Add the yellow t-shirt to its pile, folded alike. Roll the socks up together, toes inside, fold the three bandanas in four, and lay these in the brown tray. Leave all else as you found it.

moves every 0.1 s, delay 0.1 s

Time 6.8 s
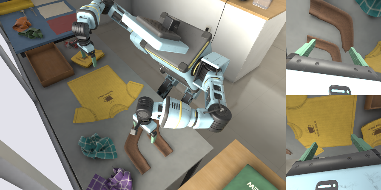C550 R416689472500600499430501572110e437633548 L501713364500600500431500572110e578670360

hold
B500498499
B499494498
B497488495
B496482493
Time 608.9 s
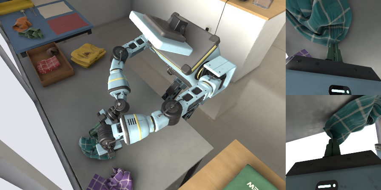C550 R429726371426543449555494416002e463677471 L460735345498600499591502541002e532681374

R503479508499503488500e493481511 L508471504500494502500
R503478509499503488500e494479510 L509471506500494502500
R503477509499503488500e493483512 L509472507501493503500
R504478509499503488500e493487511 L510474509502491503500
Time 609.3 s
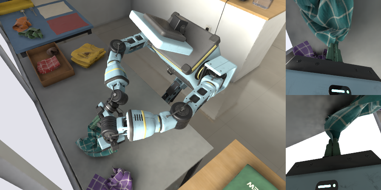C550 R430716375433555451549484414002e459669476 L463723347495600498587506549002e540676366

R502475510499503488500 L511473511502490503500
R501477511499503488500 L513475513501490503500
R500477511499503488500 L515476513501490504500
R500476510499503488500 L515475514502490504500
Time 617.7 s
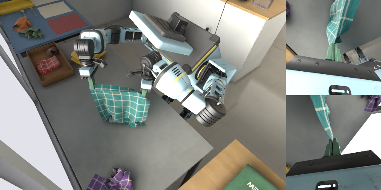C550 R435680409505597475489475404002e453653492 L500682403487599501509500600002e565653356

R502515525507499496500 L504515525500500496500
R502515523506500497500 L503515523500500497500
R502515522505500498500 L503516521500500497500
R502516521505499498500 L503516521499500497500e487500507
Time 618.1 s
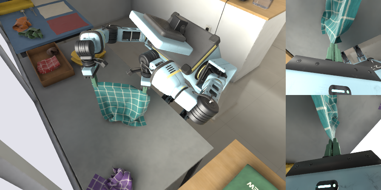C550 R436686420510598483489484402002e448656499 L501688413491600501509500600002e559653359

R501516521504499498500 L502515521e487499508
R501516521504500498500 L502515520500500498500e488499508
R501516521504500498500 L503516520500500497500e487503507
R502516520504500499500 L503515520500500497500e485504509
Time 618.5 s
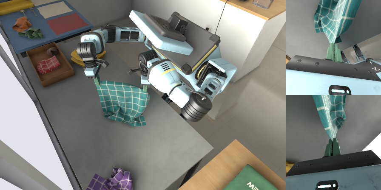C550 R436693429513599489490491401002e444660506 L502695422495600500509501600002e553653362

R502515521504500499500 L502516521e485503510
R502515521504500498500 L503516521500500498500
R502514520504500498500 L503514519500500498500
R501513517503500498500 L502512516500500498500
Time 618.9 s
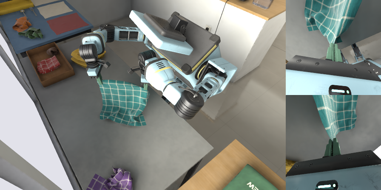C550 R437700438515599495490497401002e441664513 L503702431498600500509501600002e546655366

R501510513502500499500 L501510513
R500506509502500499500 L501507509500500499500
R500503505 L501504506
R500502502
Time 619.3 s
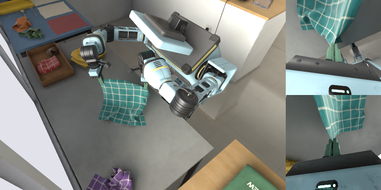C550 R438704443517599498490500401002e440666518 L503706436500600499509501600002e542656369

R500501501
L501500500
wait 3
R500501501 L500501501
R500503503 L501503503
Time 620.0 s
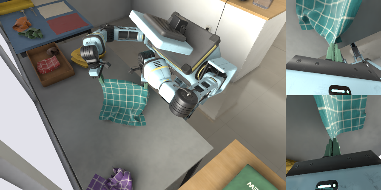C550 R438704443517599498490500401002e439667518 L504706437500600500509500600002e541656369

R500507506 L501506506
R500510509500499500500 L501509509
R501513512 L501512513
R502515515e498505517 L502514515
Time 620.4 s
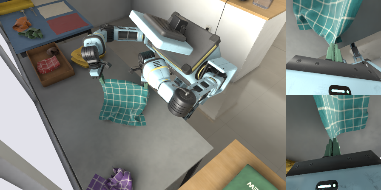C550 R438707446517599498490500400002e439668521 L504709439500600500509500600002e539657371

R502517516e498506517 L502515517
R502517517e499507518 L502515517e489506510
R502516517 L502515517501501499500e489503512
R502515517 L502514518e489503512
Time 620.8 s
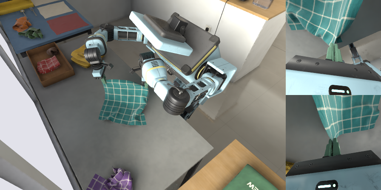C550 R439714452517599499490500400002e438672529 L504715446500600500509500600002e534660375

R502518518 L503516518500500500500
R501515517 L502515518
R501515517 L502515518
R502514517 L502513516
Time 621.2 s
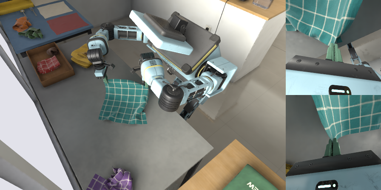C550 R440721460517599498490500400002e438675537 L505722454500600500510500600002e529662381

R502512515 L502511514
R501509512 L502509512
R500507508 L502507508
R500504505 L501504505
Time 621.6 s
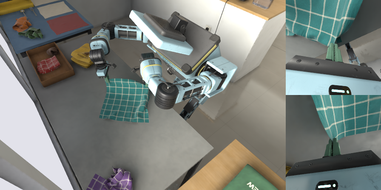C550 R440726466517599498490500400002e438678543 L506727460500600500510500600002e525664386

hold
hold
hold
hold
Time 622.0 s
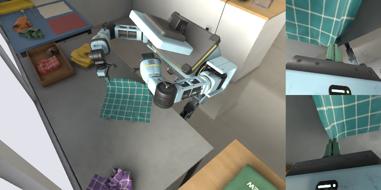C550 R440727468517599499490500400002e439678545 L506728461500600500510500600002e524665387

hold
R500498499 L500498499
R500495498 L500495498
R499489496500499501500 L500490496
R499485495 L500486493
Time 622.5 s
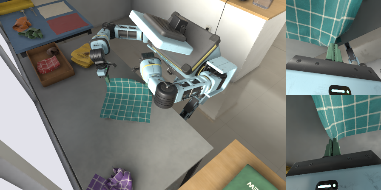C550 R440726467517599498491500400002e438678544 L506726461500600500510500600002e525665386

R499482492500500502500 L499482489
R499480488 L499481486
R499481484501500502500 L499483484501500500500
R499485482502500502500e499486479 L498486482503500499500
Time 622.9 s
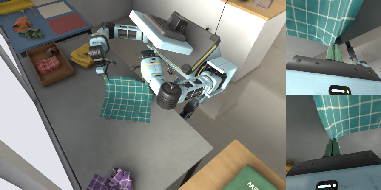C550 R440717463515599498491500400002e438675540 L506718456500600500510500600002e528661383

R498487479502500502500e499488474 L498488479505500499500
R497487476502500502500e500491471 L497489476506499499500e520504475
R497490475503500501500e501493469 L498491475505499499500e521504475
R496490473502500502500 L497492475505500499500e520505478
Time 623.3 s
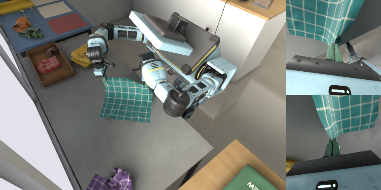C550 R439712453512599501491503400002e438670529 L504713446501600508509492599002e535662373

R497496474502500502500 L498497475506500499500e521509478
R497498475502500502500 L497499476506500499500
R497502475503500501500 L497502477507500499500
R497507475503500501500 L498506478508500499500
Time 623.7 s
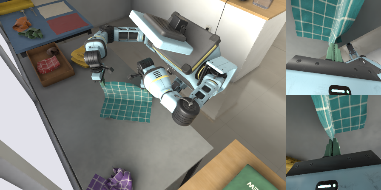C550 R438710442510599505491506401002e440667516 L504712436502599517509483598002e544665364

R497510475503500501500 L498509478508500499500
R497512475503500501500 L498511479508500499500
R497514476503500502500 L498512480508500499500
R497515478503499502500 L498514480508500499500
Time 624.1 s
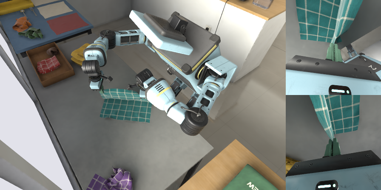C550 R437715431510599510491511401002e443668503 L503716427503596529509471595002e553673357

R497515480503499501500 L498514482508500499500
R497516481503500501500 L498514484508500499500
R498518483504500502500 L499516485508500499500
R498519484504500502500 L499518486508500499500
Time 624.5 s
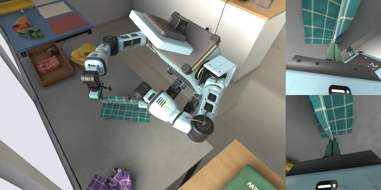C550 R436722423508599515491516402002e449671490 L502722419504591540509459591002e561681353

R498521486504500501500 L499519488507500499500
R498521487504500501500 L499519489507499499500
R498519490503499501500 L500517491506500499500e510510497
R499516492502499501500 L500514493505500500500
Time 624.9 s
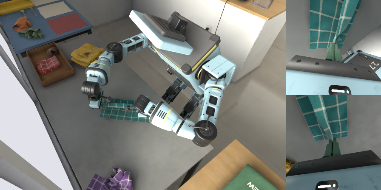C550 R436731417507597521491522403002e456676479 L501730414505586550508449586002e567688351

R499511495502500501500 L500510496503500500500
R499507497 L500506498
L500503499501500499500
R499501500500500501500
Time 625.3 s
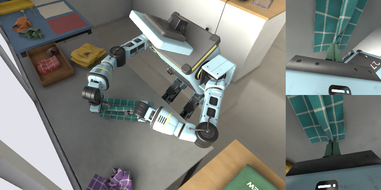C550 R436735415506597524492524403002e460679474 L501734412505584554508446584002e569691351

L500500500500500500500
hold
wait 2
L501501500
R500502500
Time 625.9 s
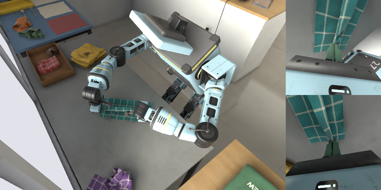C550 R436735415505597524491524403002e460679474 L501734412505584554508446584002e569691351

R500504501 L501503501501500500500
R499506501 L500505501502500500500
R499506501 L500505501502501499500
R499506501 L500505500502501499500
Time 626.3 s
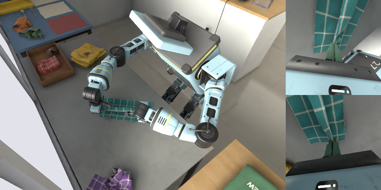C550 R436737415505597523491524403002e460680474 L501735412505583555508445583002e569692351

R499504502 L501504500
R500503501501501499500 L501502501501500500500
hold
R500500500500500500500
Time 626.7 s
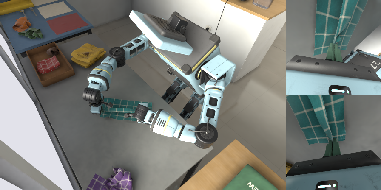C550 R435739416506597524491524403002e460681474 L501737413506582557508443582002e569694351

hold
hold
hold
R499500500500500500530 L500500499500500500530
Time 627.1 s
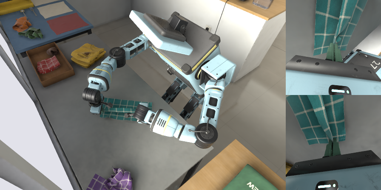C550 R436739416506597524491524403002e460681474 L501737413506582557508443582002e569694351

hold
R500500499
hold
hold
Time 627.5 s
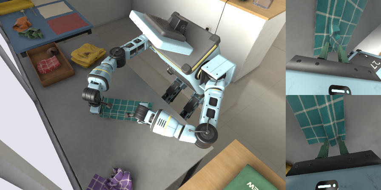C550 R435739416506597524491524403032e460681474 L501736413506582557508443581032e569694351

R500500499 L500500499
R500499497 L500499498
R500499496 L500498496
R499498495 L499497496
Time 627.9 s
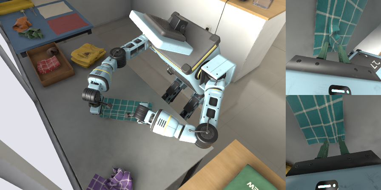C550 R435739415506597524491524403032e461681473 L501736412506582557508443582032e569693351

R499498495 L499497496
R499498496 L499497496
R500499496 L500498496
R500499496 L500498497
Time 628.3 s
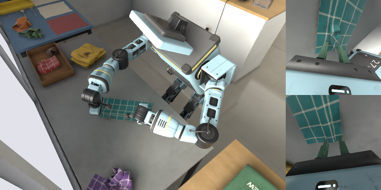C550 R435738413506597524491524403032e465681469 L501735410506582557508443582032e570693351

hold
R499500499 L499499499
R499500499
L500500500
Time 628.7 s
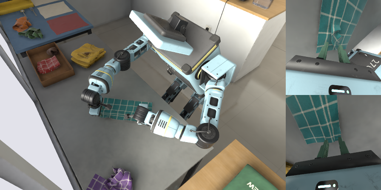C550 R435737412506597524491524403032e468681467 L501735409506582557508443582032e570693350

hold
hold
R500498500500500501493 L500498500499499500493
R501494500499500501500 L500495499497499501500
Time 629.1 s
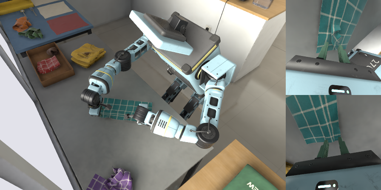C550 R435738412506597524491524403032e469681466 L501735409506582557508443582032e570693350

R502489501497500502500 L499491499494500501500
R503486502496499502493e477488523 L499487499492500501493
R505486504496500502500e479488523 L499485500489499501500
R508490506495500502495e478491525 L500484499487498501495
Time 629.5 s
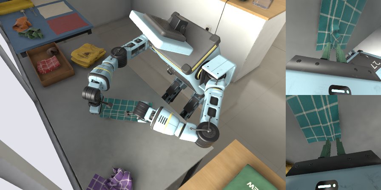C550 R436733412503598520491521403018e462677472 L501731409504586550508449586018e569689350

R511495507495500502500e480494525 L499485502487497500500
R514500509495500501500e482496524 L498487506487496500500
R516502510496500500500e485499525 L498489509488495500500
R518503513496500500500 L498490512488494500500
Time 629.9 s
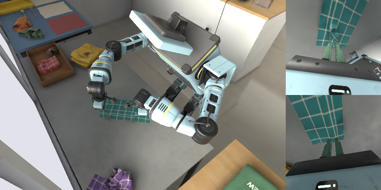C550 R440731415501599513490513401013e453674483 L500725410502594533504467594013e564681351

R521505514496500500500 L497491515488494500500
R522507515496500500500 L498493517489495500500
R519506514496500500500 L498496516491496499500
R517505512497500500500 L498498514492497500500
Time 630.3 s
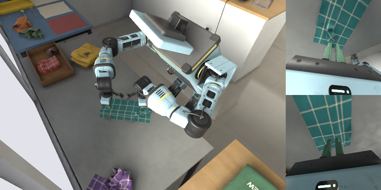C550 R449732421500600507490507401013e447676494 L499721416500599516496484599013e556674355

R512504508498499500500 L499499510495498500500
R508503504 L500499506497498500500
R503502502
R501501501
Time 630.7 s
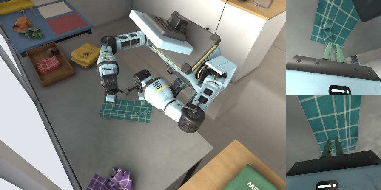C550 R454734425500600503491503400013e444677499 L499720420500600507492493599013e550671359

hold
hold
hold
L499501502500499500500
R500500500499500500500 L499503505499498500500
